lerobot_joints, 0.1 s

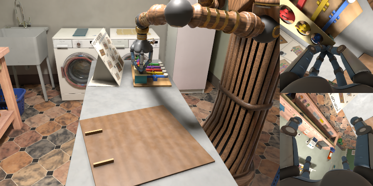R joints -51 115 59 89 -90 -96 -133, 774 -205 614, 57 3 -82, -1 100 3, 195, tips 0 -110 179, 109 0 179, 0 109 179, -109 0 179. L joints 7 101 -102 101 98 -76 79, 561 -145 124, 0 0 -100, -98 21 0, 5, tips 0 12 179, 13 0 179, 0 -12 180, -13 0 180. Torso joints 309. Base. Camera 897 1077 611, -23 -85 -46, -97 25 3
{"right_j1.pos": -50.8, "right_j2.pos": 115.2, "right_j3.pos": 59.2, "right_j4.pos": 88.6, "right_j5.pos": -89.7, "right_j6.pos": -95.6, "right_j7.pos": -133.4, "right_grip.pos": 100, "right_thumb_x.pos": 0.0, "right_thumb_y.pos": -109.6, "right_thumb_z.pos": 178.9, "right_index_x.pos": 109.4, "right_index_y.pos": 0.0, "right_index_z.pos": 179.0, "right_middle_x.pos": 0.0, "right_middle_y.pos": 109.4, "right_middle_z.pos": 179.0, "right_ring_x.pos": -109.5, "right_ring_y.pos": 0.0, "right_ring_z.pos": 179.0, "left_j1.pos": 7.3, "left_j2.pos": 100.9, "left_j3.pos": -102.3, "left_j4.pos": 100.6, "left_j5.pos": 98.5, "left_j6.pos": -76.4, "left_j7.pos": 78.8, "left_grip.pos": 3, "left_thumb_x.pos": 0.0, "left_thumb_y.pos": 12.5, "left_thumb_z.pos": 179.4, "left_index_x.pos": 12.9, "left_index_y.pos": 0.2, "left_index_z.pos": 179.3, "left_middle_x.pos": 0.1, "left_middle_y.pos": -12.2, "left_middle_z.pos": 179.7, "left_ring_x.pos": -12.9, "left_ring_y.pos": 0.0, "left_ring_z.pos": 179.6, "t1.pos": 309.0, "forward.pos": 0.0, "left.pos": 0.0, "turn_left.pos": 0.0}

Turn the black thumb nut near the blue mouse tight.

{"right_j1.pos": -50.8, "right_j2.pos": 115.2, "right_j3.pos": 59.2, "right_j4.pos": 88.6, "right_j5.pos": -89.7, "right_j6.pos": -95.5, "right_j7.pos": -133.4, "right_grip.pos": 100, "right_thumb_x.pos": 0.0, "right_thumb_y.pos": -109.6, "right_thumb_z.pos": 178.9, "right_index_x.pos": 109.4, "right_index_y.pos": 0.0, "right_index_z.pos": 179.0, "right_middle_x.pos": 0.0, "right_middle_y.pos": 109.4, "right_middle_z.pos": 179.0, "right_ring_x.pos": -109.4, "right_ring_y.pos": 0.0, "right_ring_z.pos": 179.0, "left_j1.pos": 7.2, "left_j2.pos": 100.3, "left_j3.pos": -102.3, "left_j4.pos": 100.6, "left_j5.pos": 98.0, "left_j6.pos": -76.4, "left_j7.pos": 83.0, "left_grip.pos": 1, "left_thumb_x.pos": 0.0, "left_thumb_y.pos": 11.4, "left_thumb_z.pos": 178.8, "left_index_x.pos": 11.5, "left_index_y.pos": 0.3, "left_index_z.pos": 178.5, "left_middle_x.pos": 0.5, "left_middle_y.pos": -10.5, "left_middle_z.pos": 179.0, "left_ring_x.pos": -10.7, "left_ring_y.pos": 0.1, "left_ring_z.pos": 178.2, "t1.pos": 309.0, "forward.pos": 0.0, "left.pos": -0.2, "turn_left.pos": 0.0}
